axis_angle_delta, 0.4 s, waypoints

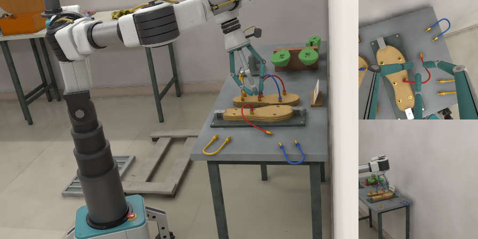R 593 -294 943, 20 -28 -94, -95 -30 -11, 23, tips 0 -17 199, 15 9 199, -16 9 200. Base. Camera 232 -1623 1511, 7 91 -42, 98 -15 -16

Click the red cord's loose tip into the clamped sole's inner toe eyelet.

position: 0.0 -3.5 -9.0; rotation: 0.03 -0.66 -0.75 32.9; gripper: 2.3; thumb: 0.0 -0.1 0.0; index: 0.0 0.0 0.0; middle: 0.0 0.0 0.0
base: 0.0 0.0 0.0
